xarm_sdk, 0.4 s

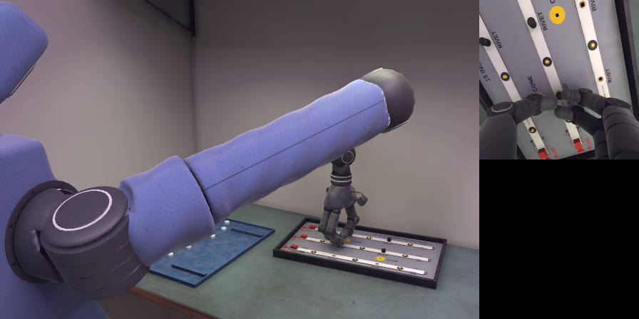R 892 -384 25, -1 0 -100, -91 41 1, 0, tips 0 -14 159, 15 13 161, -15 3 157. Base. Camera -411 -719 635, 86 44 -26, 44 -90 -3
arm.set_servo_cartesian([891.8, -384.0, 24.7, 179.7, -0.2, -114.4])
arm.set_gripper_position(0)
arm.move_thumb(0.0, -13.6, 159.5)
arm.move_index(15.2, 12.6, 161.1)
arm.move_middle(-15.2, 3.5, 157.2)
base.move(0.0, 0.0, 0.0)

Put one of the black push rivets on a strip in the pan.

arm.set_servo_cartesian([894.5, -385.3, 23.0, 179.7, -0.1, -114.5])
arm.move_thumb(0.0, 7.5, 145.2)
arm.move_index(15.2, -10.2, 147.2)
arm.move_middle(-15.2, -7.0, 150.4)
